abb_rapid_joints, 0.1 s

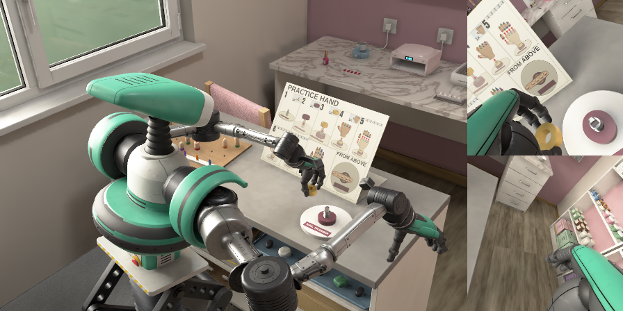R joints 90 115 -73 115 -97 63 -156, 383 -542 169, 1 0 -100, 94 -34 1, 96, tips 15 -12 123, 21 106 124, 4 106 125, -13 107 122, -28 104 102. L joints 89 0 -82 90 44 -99 87, 477 -141 102, 0 1 -100, -100 -7 0, 32, tips 18 -21 124, 22 -70 124, 0 -67 127, -10 -43 56, -22 -42 51. Torso joints 237. Base. Camera -523 -998 1037, 54 66 -52, 75 -65 -5
T_ROB_R: MoveAbsJ [90.1,114.9,-73.1,115.2,-97.2,62.9,-156.2], vmax, fine, tool0;
T_ROB_R: g_MoveTo 96.0;
T_ROB_R: Set_thumb [15.0,-12.0,123.1];
T_ROB_R: Set_index [21.1,105.7,124.2];
T_ROB_R: Set_middle [4.0,106.3,125.3];
T_ROB_R: Set_ring [-12.5,106.7,121.6];
T_ROB_R: Set_little [-28.1,104.4,102.2];
T_ROB_L: MoveAbsJ [89.1,-0.4,-81.9,90.0,43.7,-98.6,87.2], vmax, fine, tool0;
T_ROB_L: g_MoveTo 32.5;
T_ROB_L: Set_thumb [17.6,-21.0,124.2];
T_ROB_L: Set_index [22.4,-69.6,124.4];
T_ROB_L: Set_middle [0.4,-67.4,126.7];
T_ROB_L: Set_ring [-10.1,-43.0,56.1];
T_ROB_L: Set_little [-21.9,-41.6,50.6];
Set_torso [236.9];
Set_base [0.0,0.0,0.0];

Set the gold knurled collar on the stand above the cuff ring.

T_ROB_L: MoveAbsJ [94.8,-10.3,-87.2,77.9,48.7,-94.6,91.7], vmax, fine, tool0;
T_ROB_L: g_MoveTo 17.9;
T_ROB_L: Set_thumb [12.2,-46.1,117.2];
T_ROB_L: Set_index [22.9,-67.1,123.5];
T_ROB_L: Set_middle [4.9,-42.0,114.9];
T_ROB_L: Set_ring [-10.4,-42.9,56.0];
T_ROB_L: Set_little [-21.2,-40.8,51.1];
Set_base [0.0,0.2,0.0];
